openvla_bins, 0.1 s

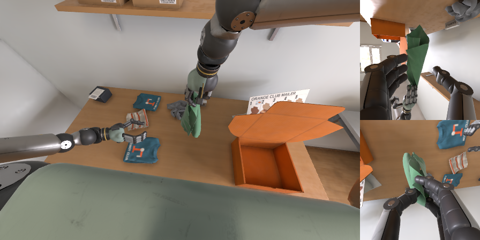R 58 -81 467, -10 39 91, -99 -16 -4, 0, tips 0 -4 144, 23 -1 145, 0 10 149, -23 -1 145. L -193 47 614, 92 -11 38, -29 -84 47, 49, tips 0 34 145, 23 -32 147, 0 -32 147, -23 -32 147. Base. Head 7 57. Camera 1632, 0 -54 -84

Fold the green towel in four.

128 128 129 126 132 140 0 128 128 128 128 128 128 128 128 128 128 128 128 129 128 127 128 127 125 97 128 127 128 128 128 128 128 128 128 128 128 128 128 128 128 128 128
